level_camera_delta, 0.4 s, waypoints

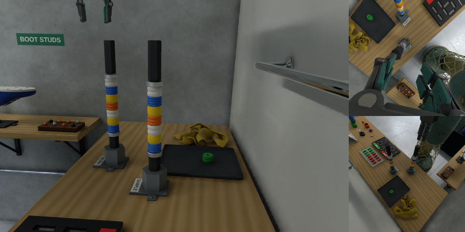R -234 -79 768, 1 100 0, -90 1 -43, 56. Base. Camera 404, 1 28 96, 100 -2 0

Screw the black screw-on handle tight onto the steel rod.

R486496497500500501500 B500500500
